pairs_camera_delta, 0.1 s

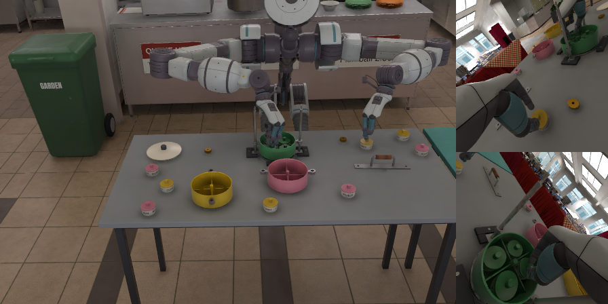R 173 -41 1813, -13 91 39, 47 40 -78, 0, tips 21 44 153, 25 73 155, 9 56 79. L 584 -78 1850, 2 87 49, 53 -42 73, 11, tips 22 -36 153, 23 -80 155, 8 -54 93. Camera 1001, -4 -85 -53

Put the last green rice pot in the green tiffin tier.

R: position x=+0 y=+7 z=+4 thumb thumb_x=+1 thumb_y=+4 thumb_z=-1 index index_x=+0 index_y=-4 index_z=-1 middle middle_x=-1 middle_y=+0 middle_z=+0 | L: position x=+0 y=+0 z=+0 grip=+1 thumb thumb_x=+0 thumb_y=+0 thumb_z=+0 index index_x=+0 index_y=+0 index_z=+0 middle middle_x=+0 middle_y=+0 middle_z=+0
